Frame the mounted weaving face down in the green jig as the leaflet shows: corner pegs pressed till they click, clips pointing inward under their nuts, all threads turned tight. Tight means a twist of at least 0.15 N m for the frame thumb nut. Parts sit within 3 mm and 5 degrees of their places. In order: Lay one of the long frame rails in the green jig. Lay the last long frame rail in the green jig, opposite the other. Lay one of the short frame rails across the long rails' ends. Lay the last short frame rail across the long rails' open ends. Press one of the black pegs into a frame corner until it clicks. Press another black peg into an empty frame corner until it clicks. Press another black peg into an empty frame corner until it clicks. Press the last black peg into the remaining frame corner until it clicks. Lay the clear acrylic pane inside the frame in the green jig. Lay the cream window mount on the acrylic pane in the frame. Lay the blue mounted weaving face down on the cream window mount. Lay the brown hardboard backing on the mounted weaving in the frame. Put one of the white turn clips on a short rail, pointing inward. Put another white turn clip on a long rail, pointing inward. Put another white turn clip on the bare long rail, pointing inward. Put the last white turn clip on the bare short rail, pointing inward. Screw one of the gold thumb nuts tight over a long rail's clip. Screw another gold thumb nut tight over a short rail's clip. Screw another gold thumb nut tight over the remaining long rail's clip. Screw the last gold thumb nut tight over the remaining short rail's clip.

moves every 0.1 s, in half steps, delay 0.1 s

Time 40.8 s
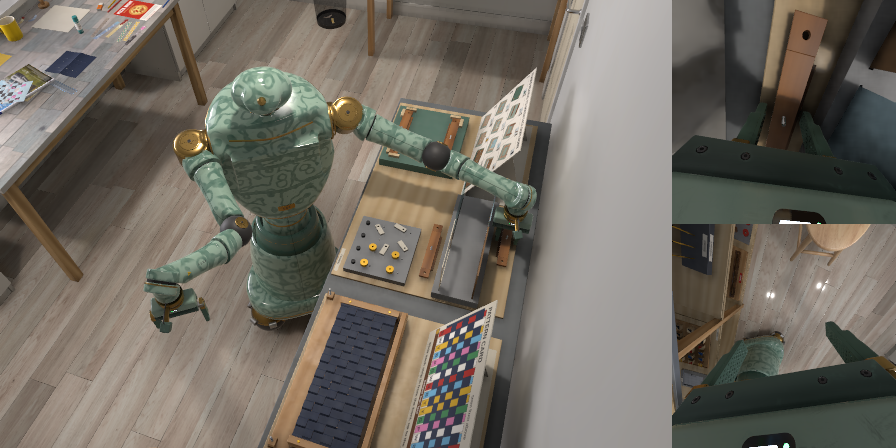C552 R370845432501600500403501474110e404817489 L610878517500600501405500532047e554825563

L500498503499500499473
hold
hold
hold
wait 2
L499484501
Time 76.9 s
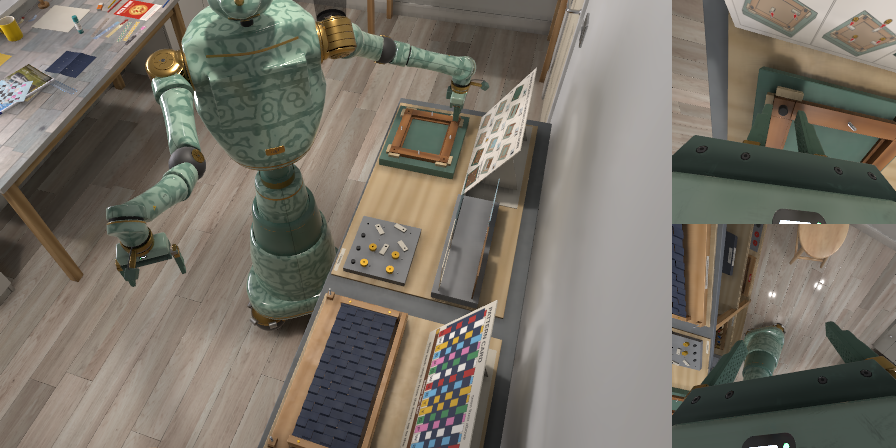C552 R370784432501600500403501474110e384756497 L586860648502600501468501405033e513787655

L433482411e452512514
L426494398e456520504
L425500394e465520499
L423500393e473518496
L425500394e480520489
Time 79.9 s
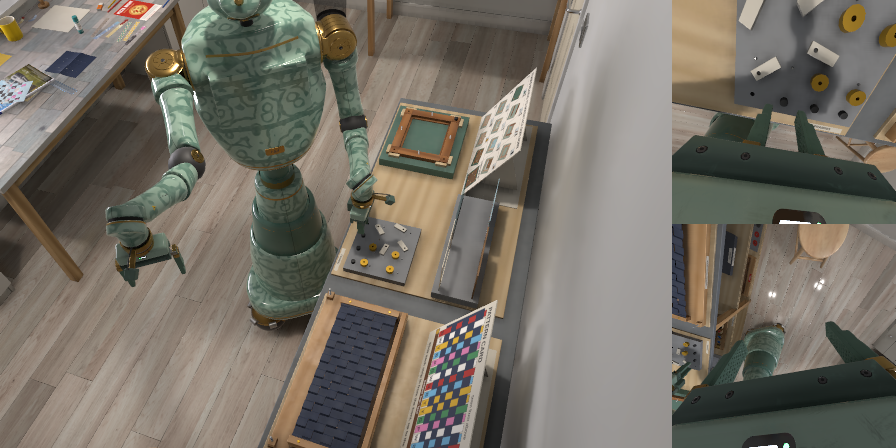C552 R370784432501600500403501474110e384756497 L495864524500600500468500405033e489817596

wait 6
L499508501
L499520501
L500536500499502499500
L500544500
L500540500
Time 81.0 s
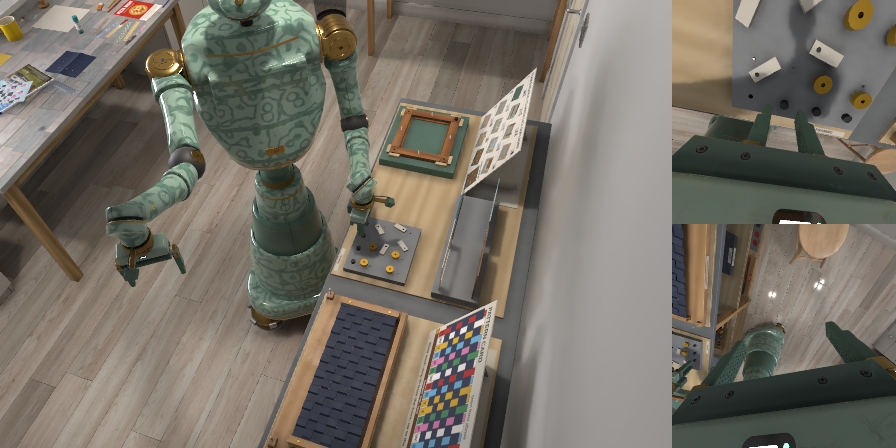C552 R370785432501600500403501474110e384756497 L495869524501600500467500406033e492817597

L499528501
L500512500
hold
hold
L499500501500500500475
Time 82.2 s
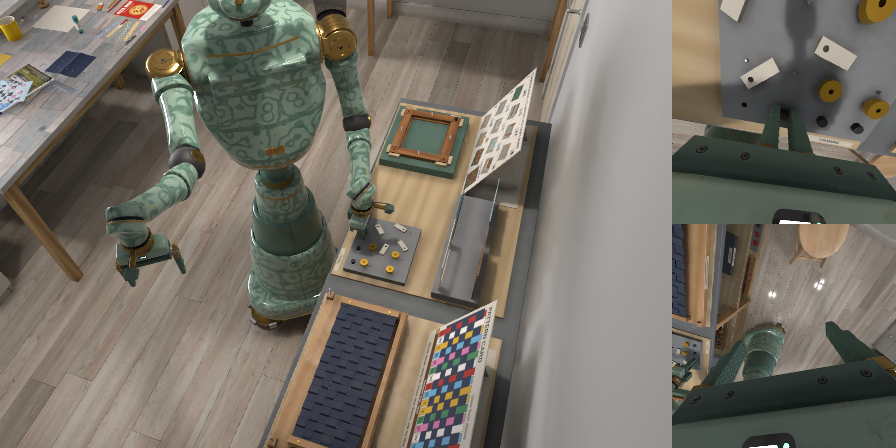C552 R370785432501600500403501474110e384756497 L495874524501600500467500406013e492817597

L509446525
L519444555
L530460586
L538480609
L543490619
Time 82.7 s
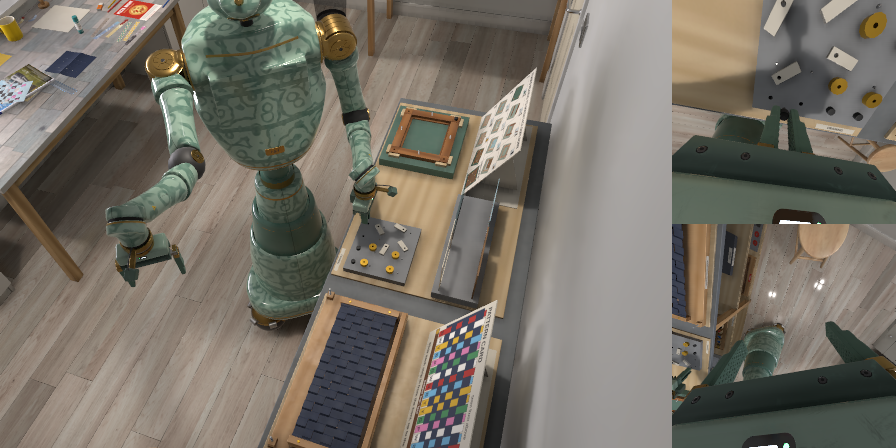C552 R370785431501600500403501474110e383756497 L499863537501600499467499406013e493816612

L543492622501498501500
L541492623
L541492623
L541492620
L541492620
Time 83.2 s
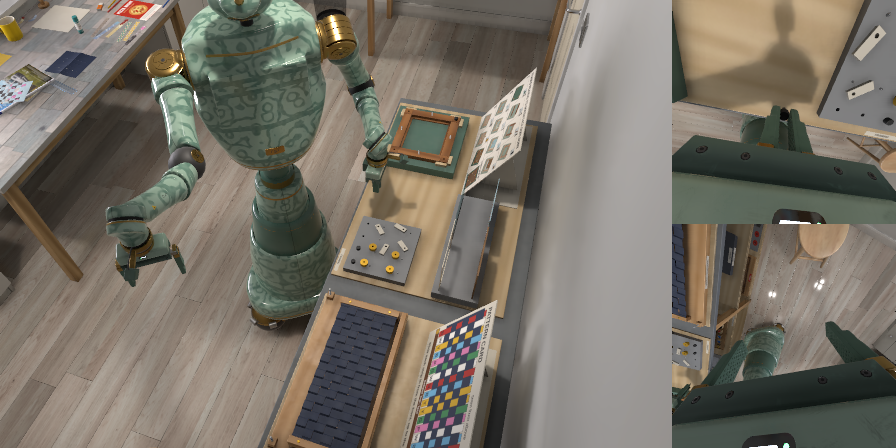C552 R370785432501600500403501474110e383756497 L510860569500600499467499405013e498803643

L541492620
L540490619
L541490620
L541490617e442438561
L541492614e401472537
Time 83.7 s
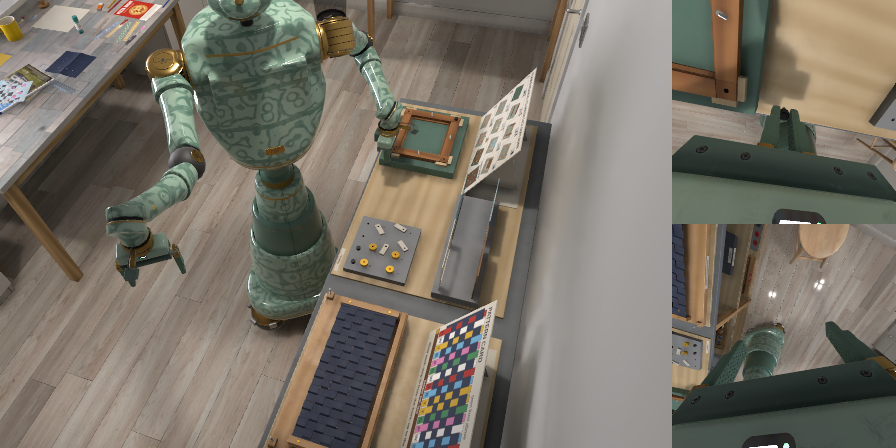C552 R370784432501600500403501474110e384756497 L521858600500600499467499406013e493782666

L538492617e388494513
L537492619e398508495
L538492620e412522480
L540494619e435534469
L538494617e457540463
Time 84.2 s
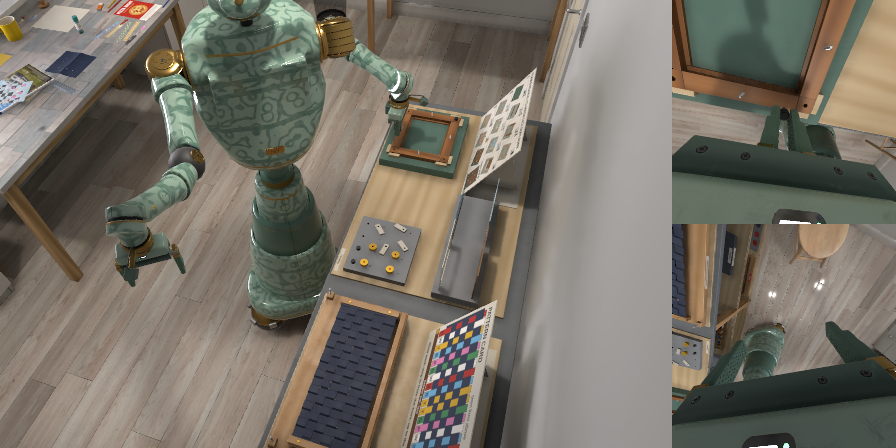C552 R370785432501600500403501474110e384756497 L532855631500600499467499406013e469784665

L536494617e483536469
L534498616e503526480
L533508606e521514493
L530520589e531506500
L519532555501500501500e524510496
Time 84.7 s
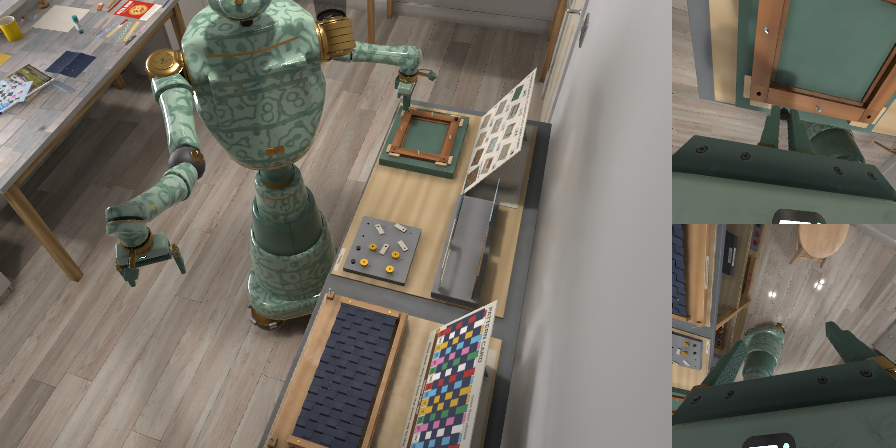C552 R370784432501600500403501474110e383756497 L542854661500600499467499406013e470788662

L507536521
L499526501
hold
hold
hold
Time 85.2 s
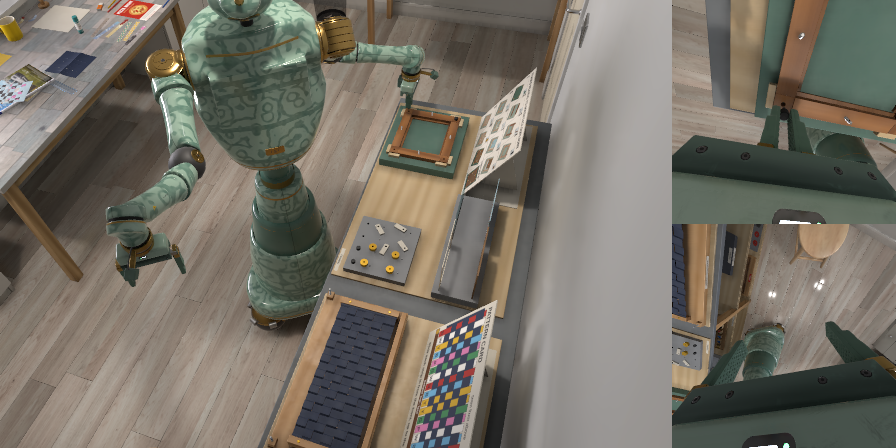C552 R370784432501600500403501474110e384756497 L543860666500600500467500406013e472790661

hold
hold
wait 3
L501502501
L503506503500500497500
L503510503
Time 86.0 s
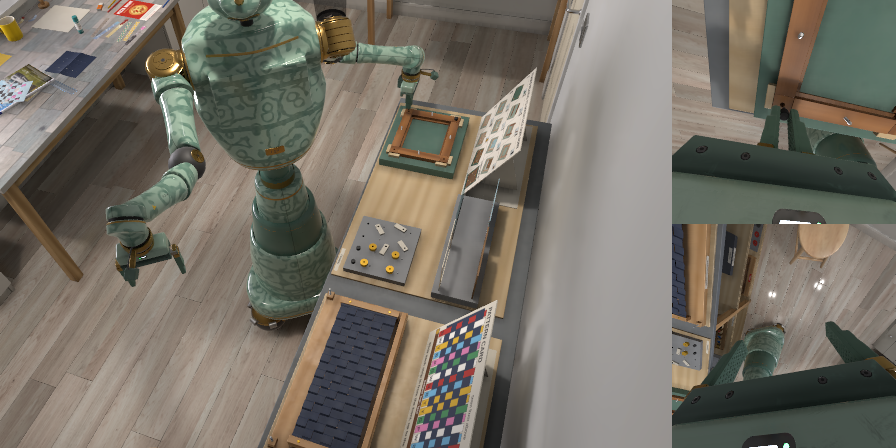C552 R370784432501600500403501474110e384756497 L544860666501600500467500406013e472791660

L500510503
L500510503
L500510500
L500508500
L500508500
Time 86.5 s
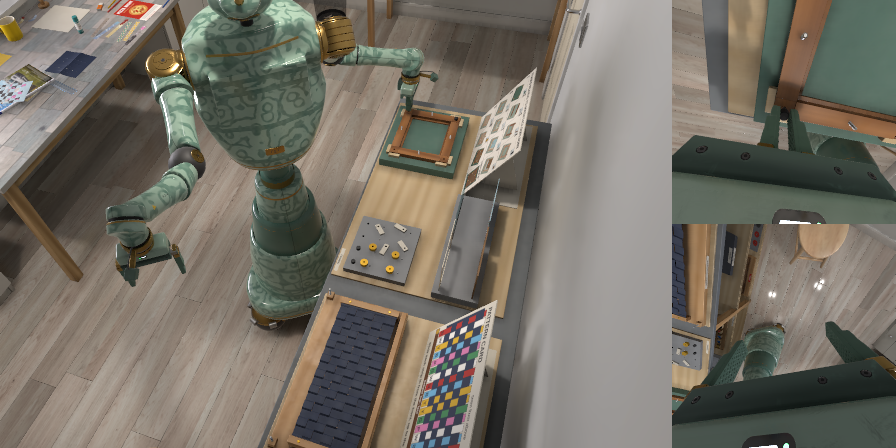C552 R370784432501600500403501474110e384756497 L544863666501600500467500406013e473792659

L500510500
L500512500
L500514500
L500514500
L500516500
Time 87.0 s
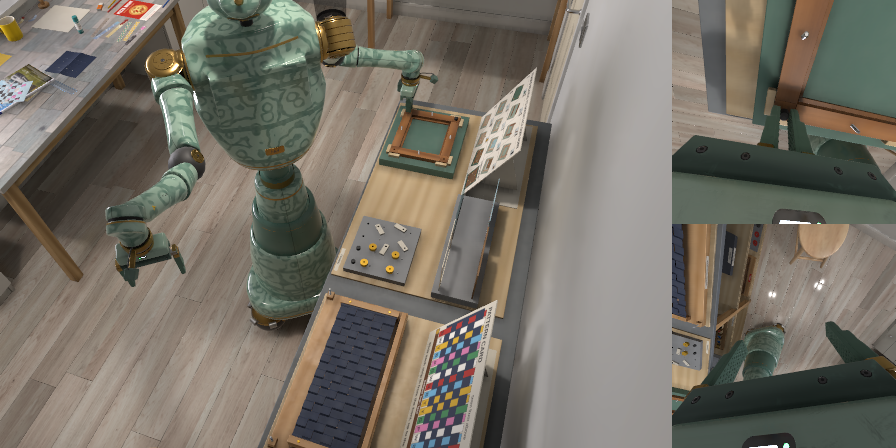C552 R370785431501600500403501474110e384756497 L544865666501600500467500406013e473793659

L500520500
L500520500
L499514499
hold
L500508500
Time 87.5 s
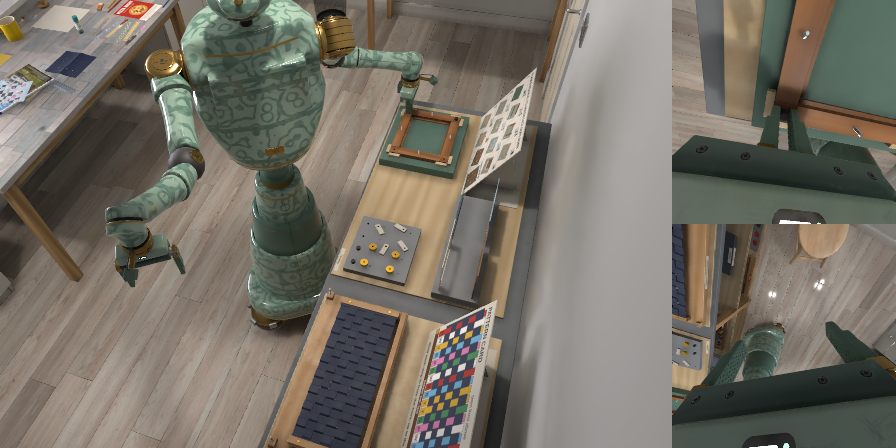C552 R369785431501600500403501474110e384756497 L544866666502600500467501406013e473793658

L500504500
L500502500
L500500500
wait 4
L500502500
hold
hold
L500500500
hold
hold
hold
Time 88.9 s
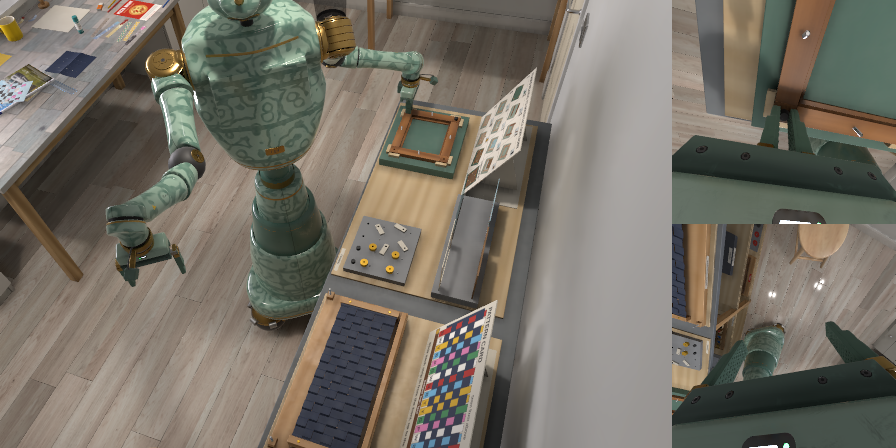C552 R370784432501600500403501474110e384756497 L544866666501600500467500406013e473793658

L500500500500500500520
hold
hold
hold
L500494500
L500478500
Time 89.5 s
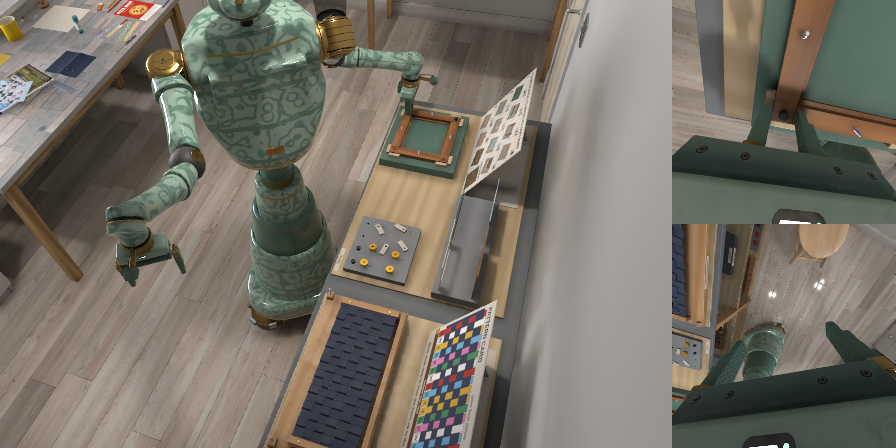C552 R370784432501600500403501474110e384756497 L544866666501600500467500406033e473793659

L494464489
L484458453
L472462418
L463478393e465512482
L457494378e467524470
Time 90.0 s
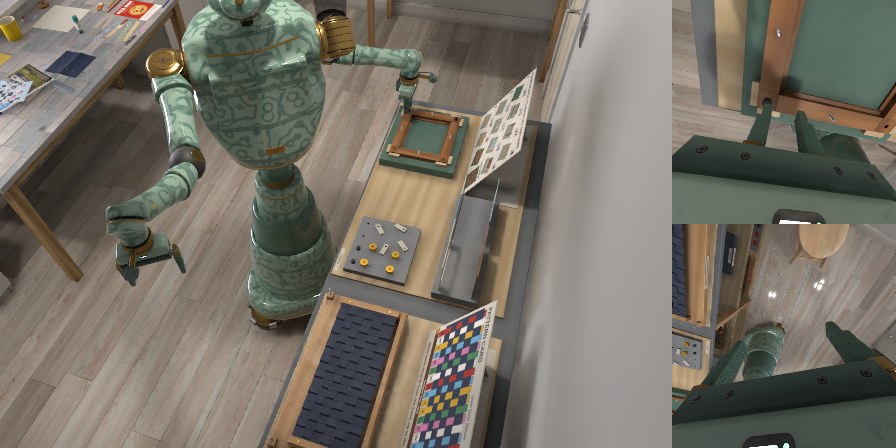C552 R370784432501600500403501474110e384756497 L540857654501600501467501406033e466791659

L457500373e473528465
L457500373e480530460
L457500373e486532458
L457500370e489536452
L457498373e506528466
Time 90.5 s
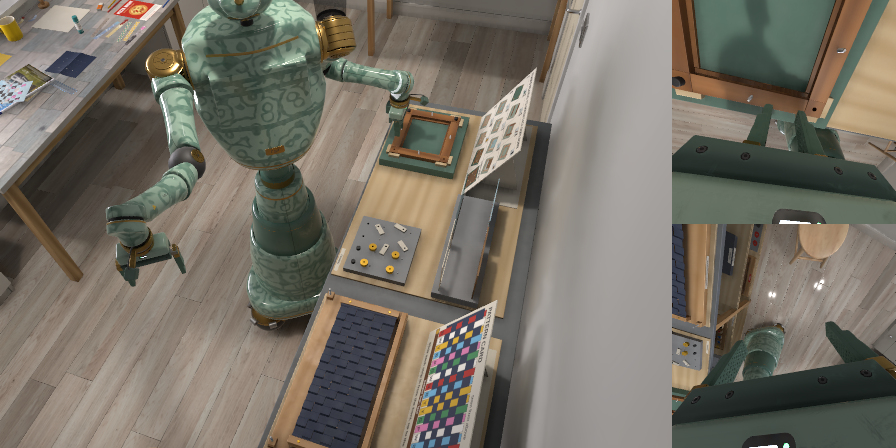C552 R370784432501600500403501474110e384756497 L529857621502600500467501406033e461799648

L456498371e513528465
L457498373e525530466
L457500373e525536452
L457500373e532536448
L454498373e525538429
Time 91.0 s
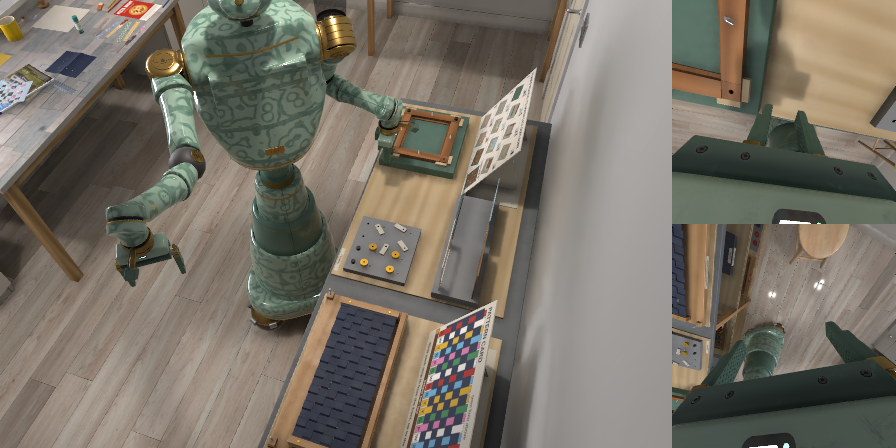C552 R370784432501600500403501474110e384756497 L517857588501600500467501405033e466808637

L456498374500500503500e530536425
L456498374e530534419
L457498376e528530415
L457498376e521524408
L456498374e518518402
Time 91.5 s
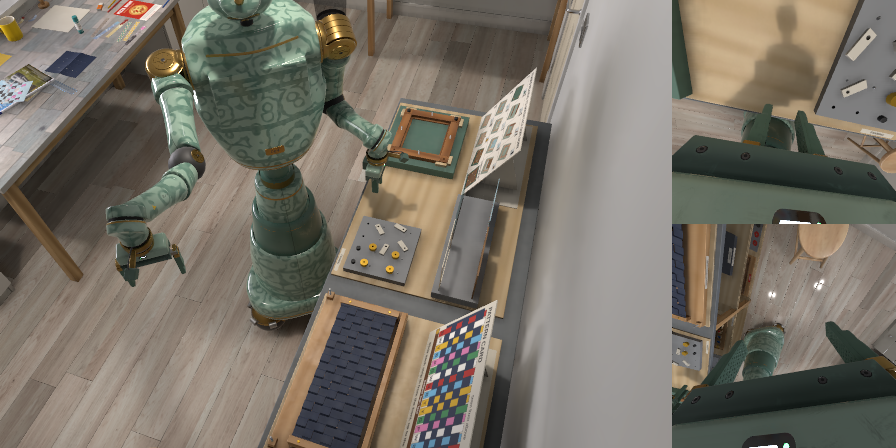C552 R370785432501600500403501474110e384756497 L506857555501600501468501405033e473816615

L454498373e520510401
L456498377e515504400
L457500378e510496400
L460510384e511490407
L464520402e518486425
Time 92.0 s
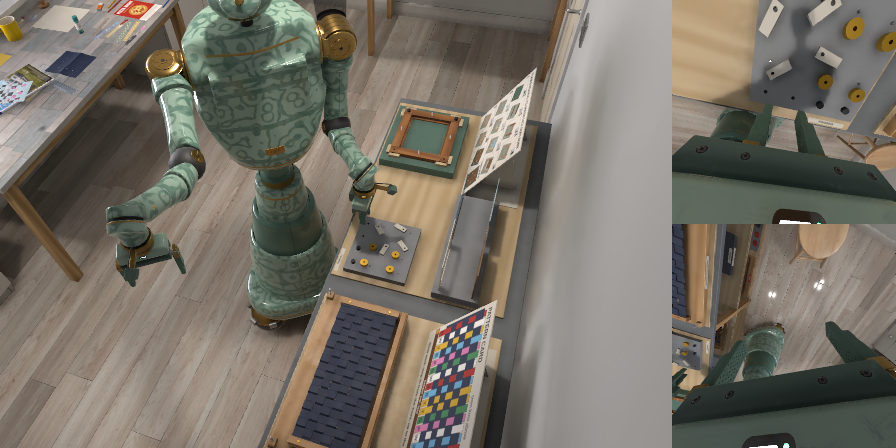C552 R370784432501600500403501474110e384756497 L494858522500600501468501405033e476816587

L479532445
L491534480
L499522499
hold
hold
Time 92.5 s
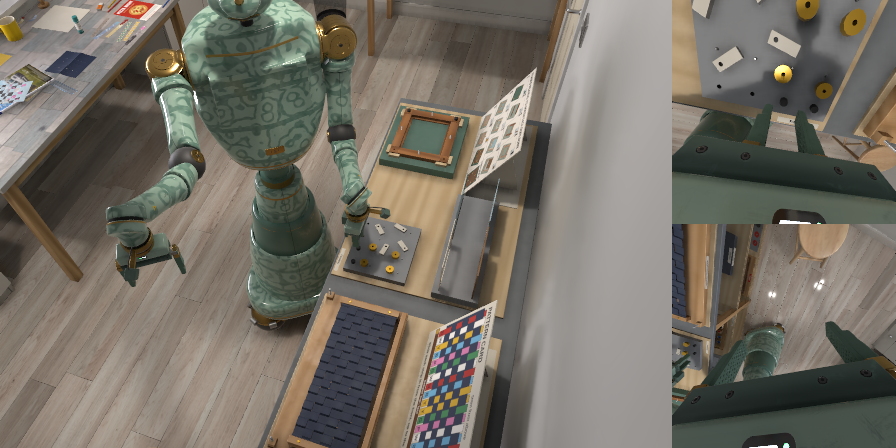C552 R370784432501600500403501474110e384756497 L491864512500600501468501405033e480815582

hold
L501500501
hold
hold
hold
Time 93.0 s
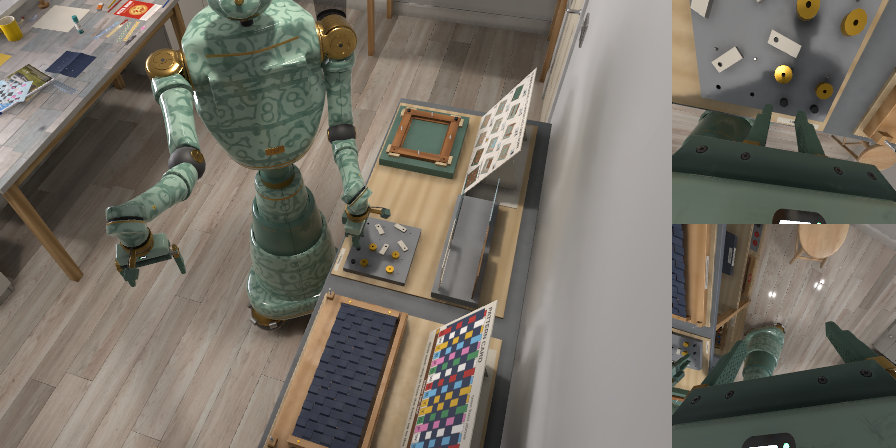C552 R370785432501600500403501474110e383756497 L491864512500600500468500405033e480815583

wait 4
L500508500
L500520500
L500534500499502499500
L499544501
L500540503
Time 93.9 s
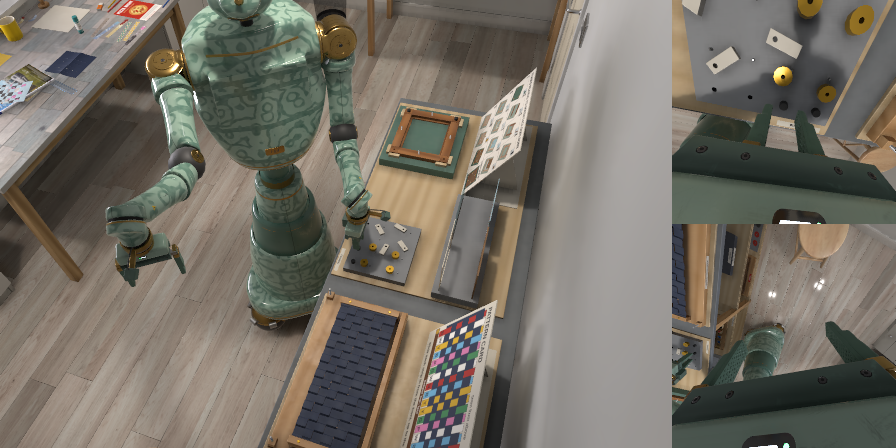C552 R370785432501600500403501474110e384756497 L491870511501600500467500406033e482815583

L501528501
L500514500
hold
hold
L499498501500500500474
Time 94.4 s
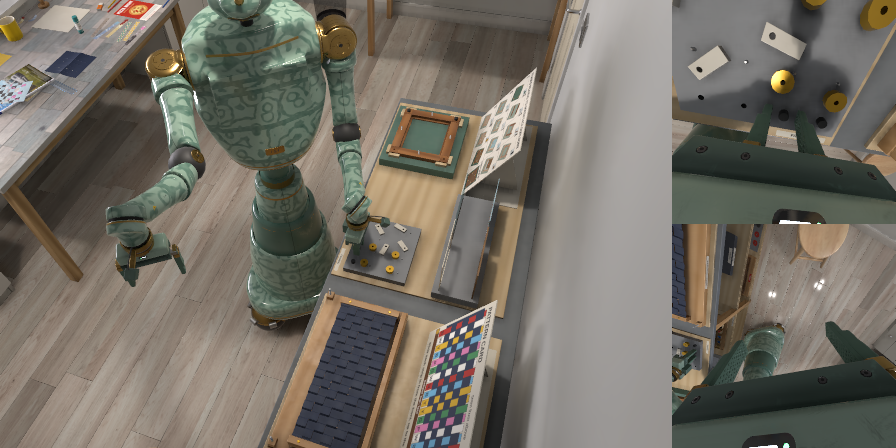C552 R370785432501600500403501474110e384756497 L491875512501600500467500406033e484815584

hold
hold
hold
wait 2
L500482500
L501464504
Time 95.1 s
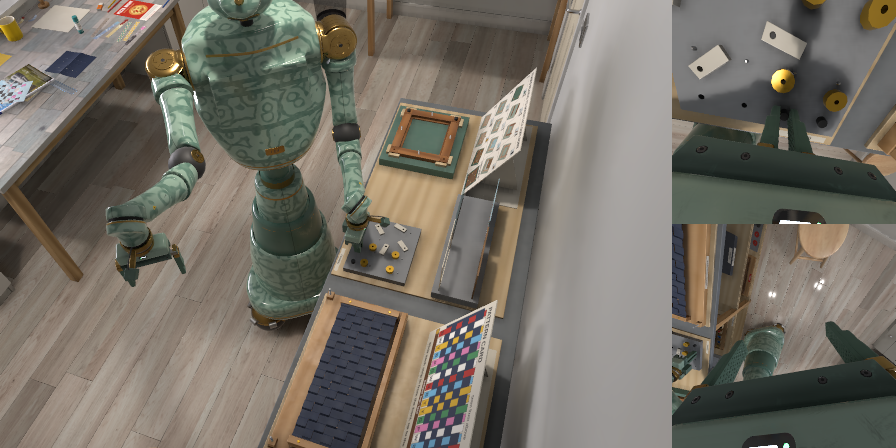C552 R370785432501600500403501474110e384756497 L491875512501600500467500406013e483815584

L510448527
L519442555e483510542
L530456586e489512571
L538476609e495508591
L541488620e500502602
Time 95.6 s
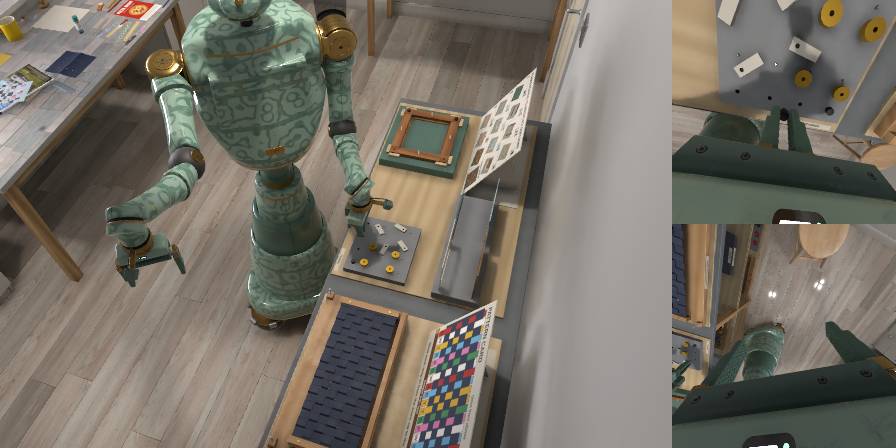C552 R370785431501600500403501474110e383756497 L495862524501600499467499406013e480818598

L544490623e504496606
L541490620e509490605
L543490622e512480607
L543490622e514470610
L541490620e514460607
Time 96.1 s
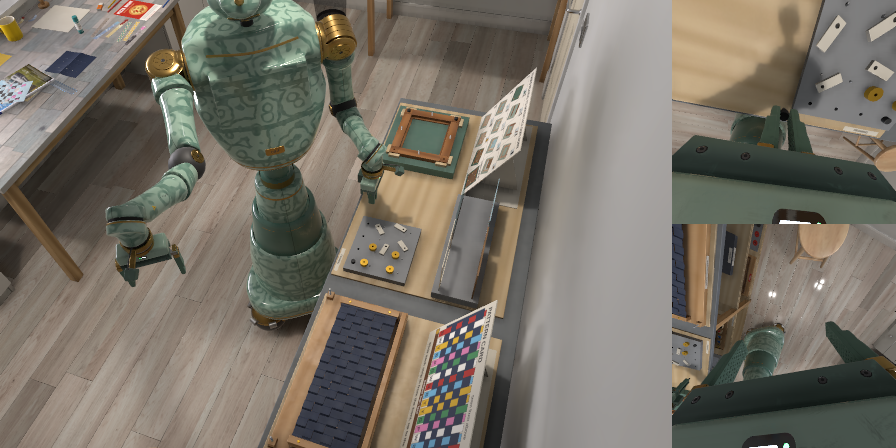C552 R370784431501600500403501474110e383756497 L506859556501600499467499406013e482814627

L541488620
L540488619
L540488619
L540488619501498501500
L541488617
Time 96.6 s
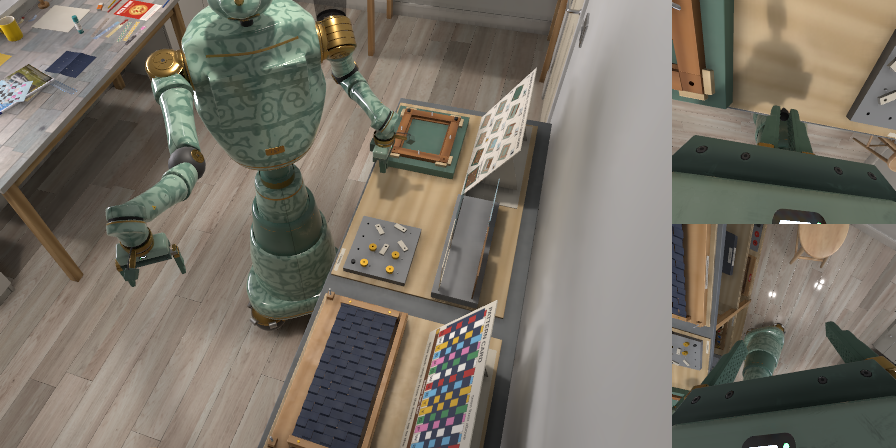C552 R370784432501600500403501474110e383756497 L517856587500600499467500406013e484798654

L540490616e478430568
L538500609e455452543
L533514595e436488507
L519528561e442516482
L506534525e465524476
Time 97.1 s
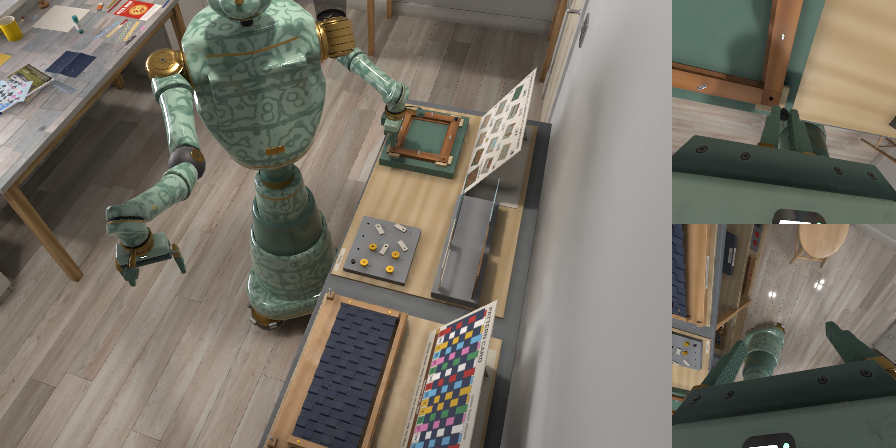C552 R370784432501600500403501474110e383756497 L526856614499600499467499405013e473789662

L500524503e487516484
Le497506494
hold
hold
hold
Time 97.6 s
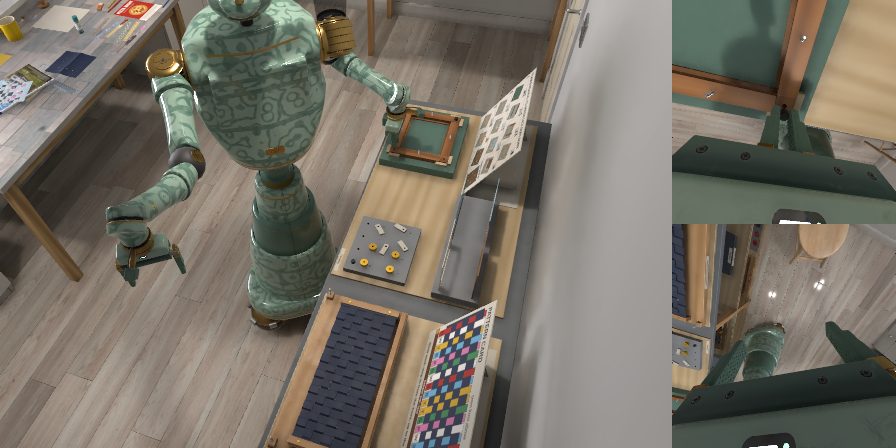C552 R370784432501600500403501474110e383756497 L526860615500600500467500405013e471791660

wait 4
L500502500
L501506499499502499500
L501510499500502497500
L500510500
L499510499
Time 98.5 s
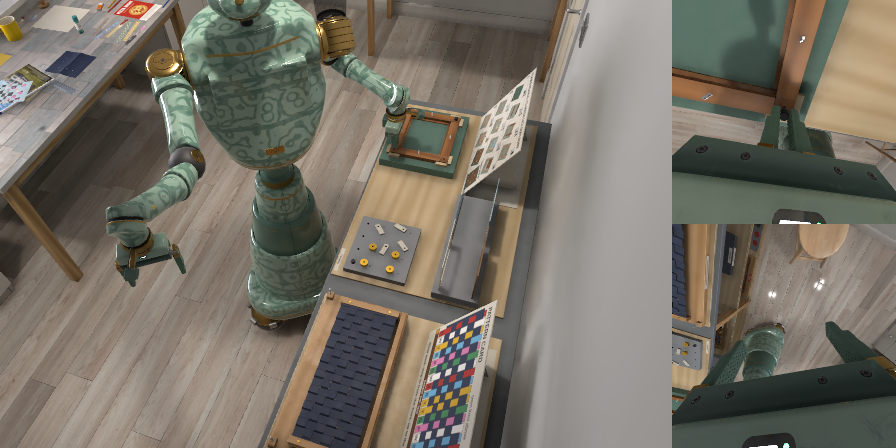C552 R370784432501600500403501474110e383756497 L527862615501600500467500406013e471792659

L500510500
L499510501
L500510503
L499510501
L500508500
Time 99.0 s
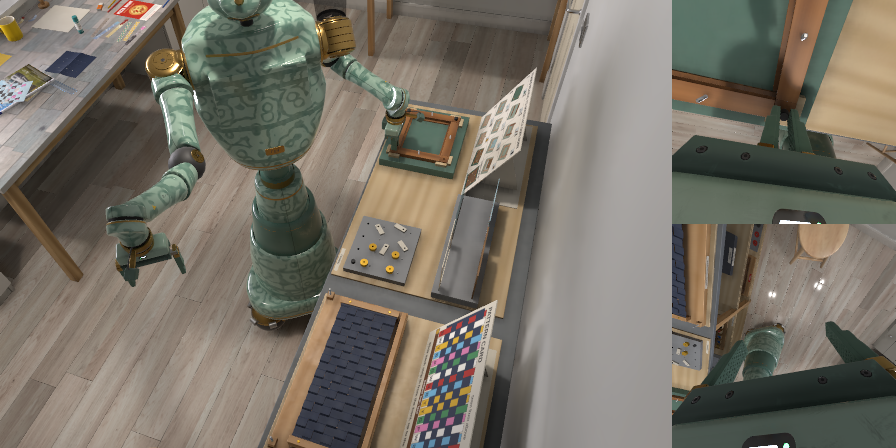C552 R370784432501600500403501474110e384756497 L527865615501600500467500406013e470792659

L499510499
L499514499
L500520500
L500524500
L501522499
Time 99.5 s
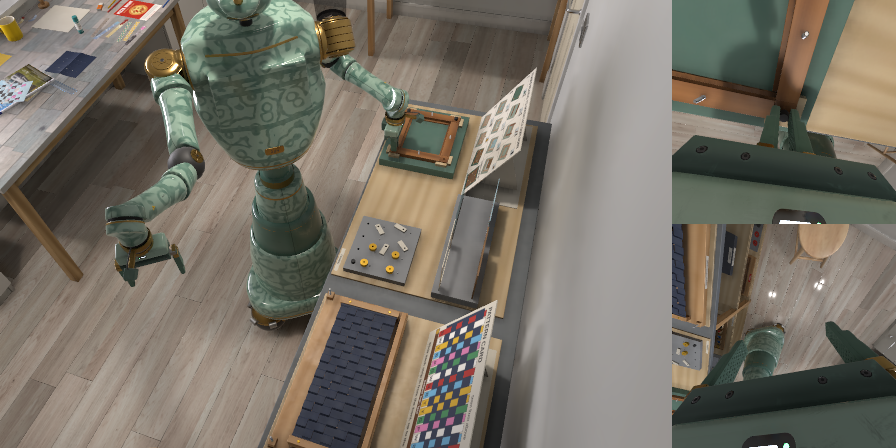C552 R369785432501600500403501474110e383756497 L526866615501600500466501406013e470793658

L501516499
L501510499
L501506499
L501500499
hold
hold
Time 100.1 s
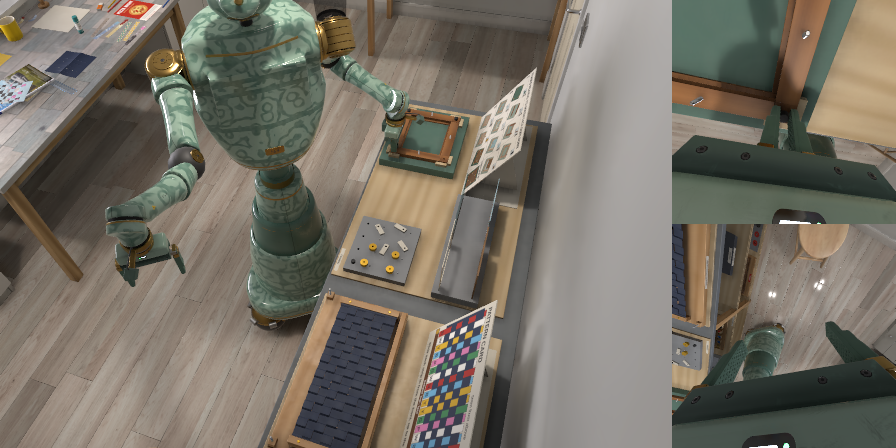C552 R370784432501600500403501474110e383756497 L526867615501600500466501406013e470793658

hold
L500500500500500500520
hold
hold
hold
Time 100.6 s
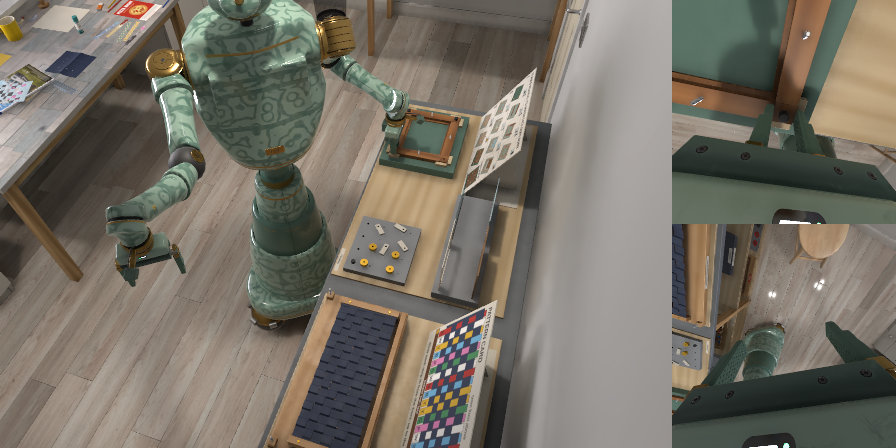C552 R370784432501600500403501474110e384756497 L527867615501600500467501406033e471793658

L500494500
L500480500
L497464492
L487456465e501506496
L476458431e504524479
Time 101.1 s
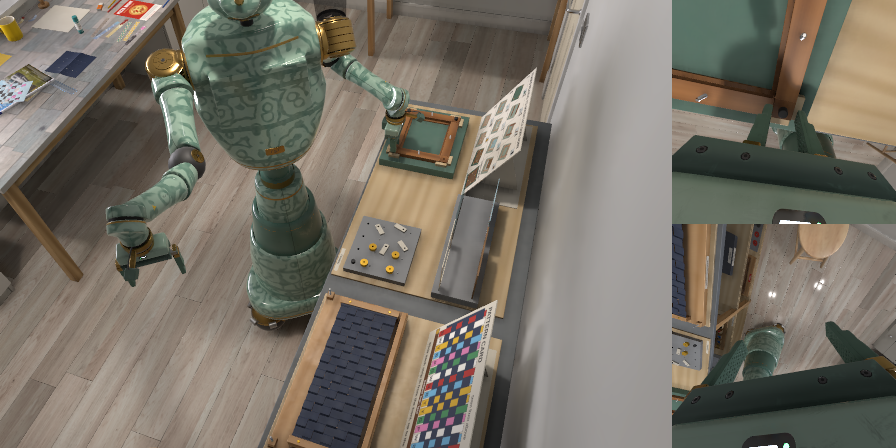C552 R370784432501600500403501474110e384756497 L526862614501600500467501406033e471792659

L467476402e510542459
L463492390499500501500e511554441
L462498386
L460498384
L460498384
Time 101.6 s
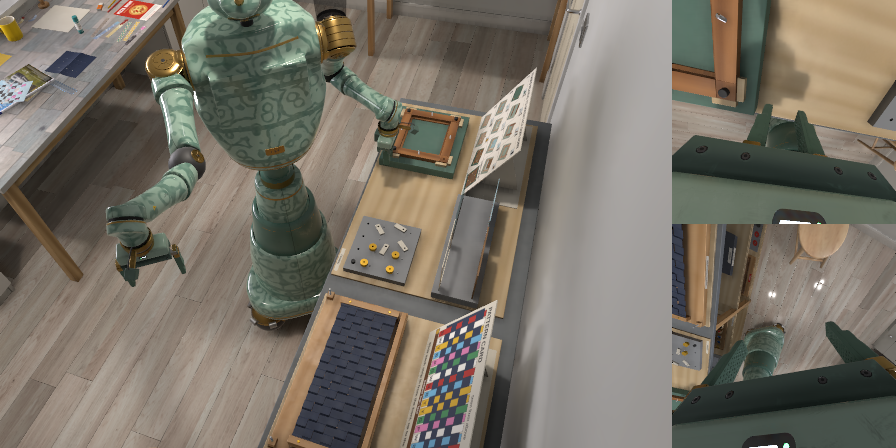C552 R370784432501600500403501474110e384756497 L517857587501600500467500406033e473806643

L460498384
L459498383
L459498383e494532398
L459498383e508524404
L459498386e520518409
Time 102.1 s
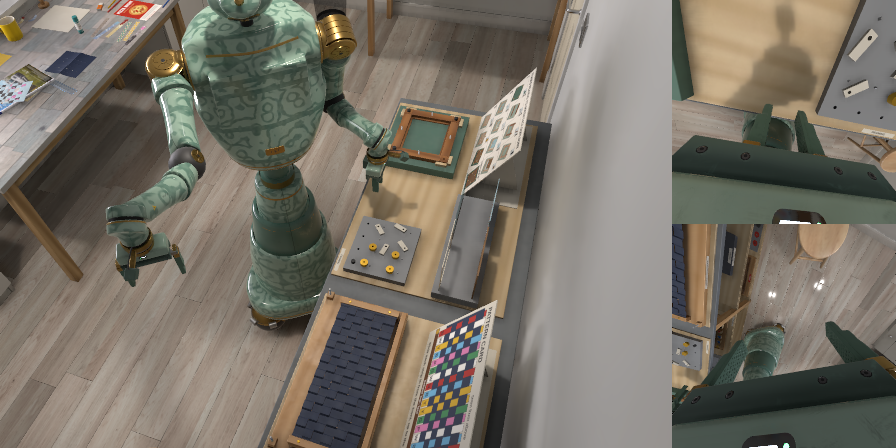C552 R370784432501600500403501474110e384756497 L506857556501600500467500406033e472816616

L459498386e522512409
L459496383499500501500e517506404
L459496383e517498404
L459498386e514492404
L459498386e510486402
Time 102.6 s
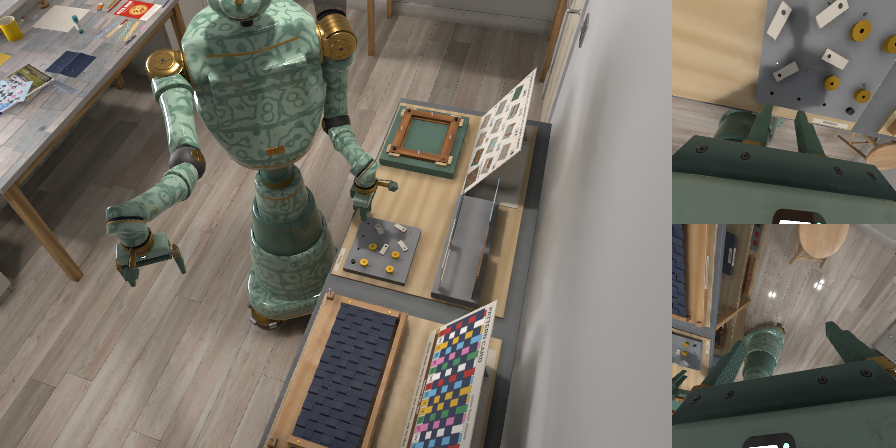C552 R370784431501600500403501474110e384756497 L495857526501600501467501406033e476817591

L460502387
L463512398
L470524419
L483534452
L494532483
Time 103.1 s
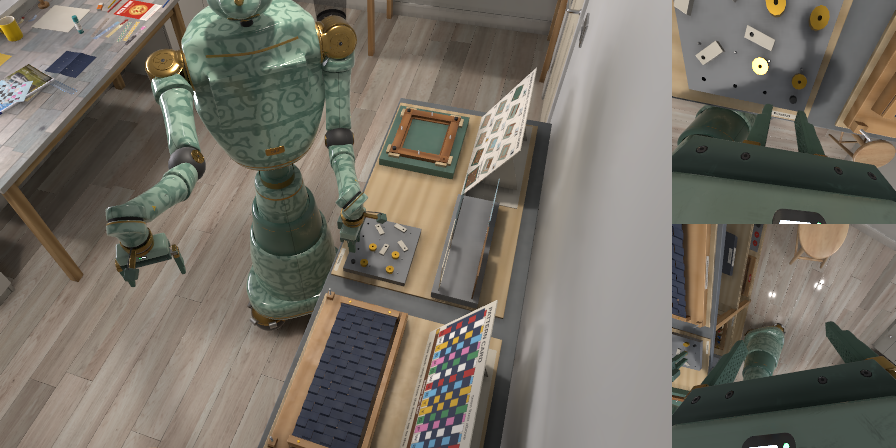C552 R370785431501600500403501474110e384756497 L486860500501600501467501405033e479811571

L499520499
hold
hold
hold
hold
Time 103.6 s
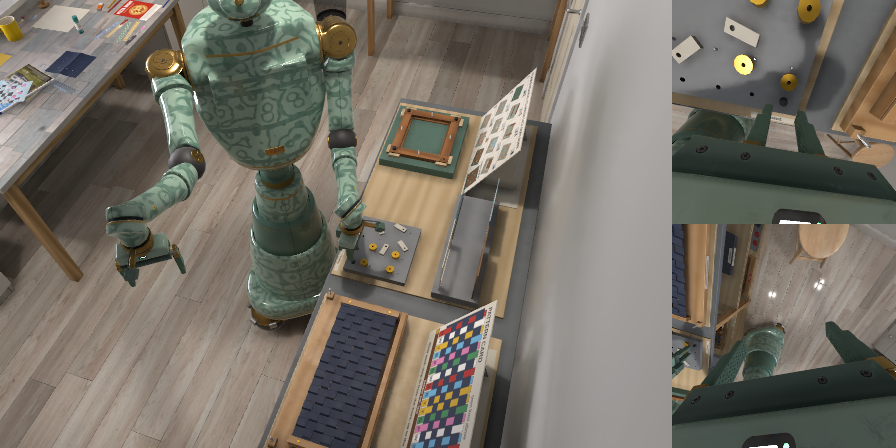C552 R370785432501600500403501474110e384756497 L486864499500600500467500405033e480811571

hold
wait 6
L499508501
L500520500
L500536500501500499500
L500544500
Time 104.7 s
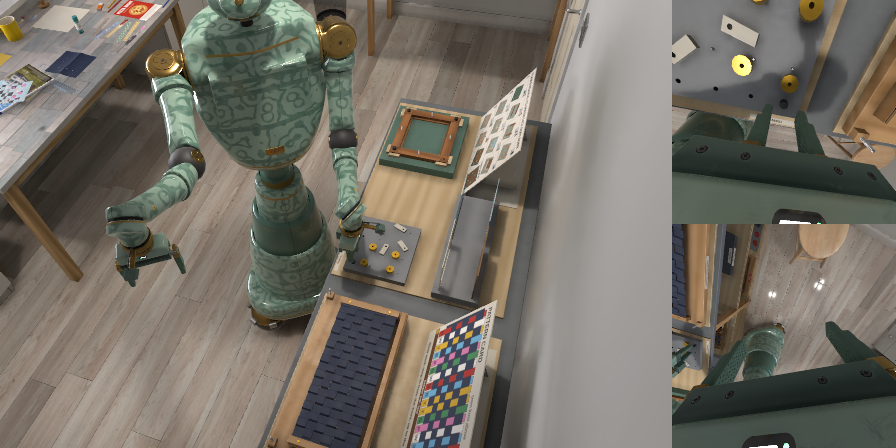C552 R370784432501600500403501474110e384756497 L486868499501600500468500405033e482811571

L499540501
L499528501
L500514503
L501504501
hold
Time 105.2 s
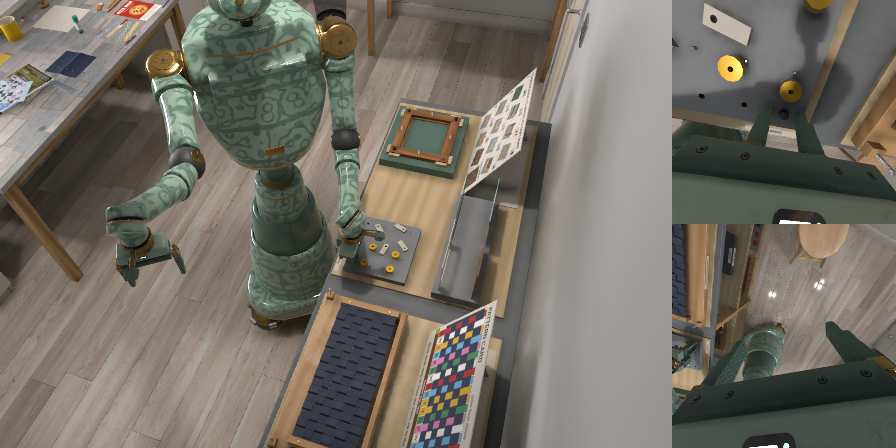C552 R370785432501600500403501474110e384756497 L486875499501600500467501405033e483811570

L500498500500500500475
hold
hold
hold
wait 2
L500484500e503500503
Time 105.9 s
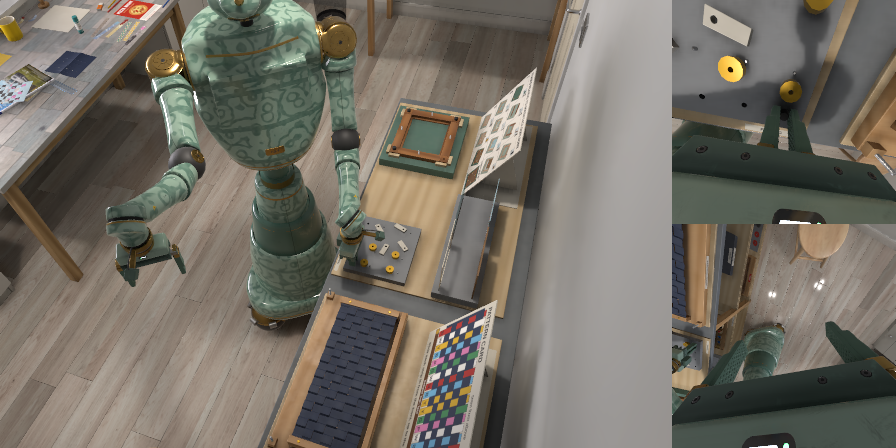C552 R370785432501600500403501474110e384756497 L486875499501600500467501405013e483811570

L500464503e499502507
L510438513
L521422527
L543438554
L562464579
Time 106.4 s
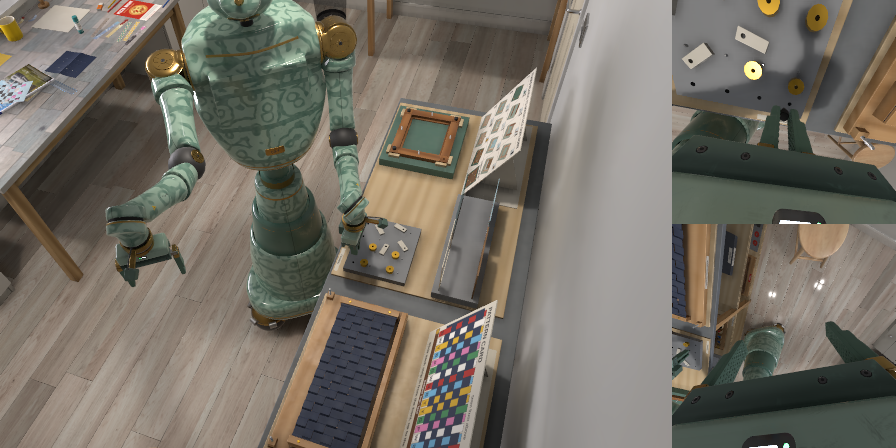C552 R370785431501600500403501474110e383756497 L491860504501600499467500405013e480813576

L575484592e514520571
L579492596e523516573
L582496599e526512576
L581496597501500501500e526508573
L579496599e528502573
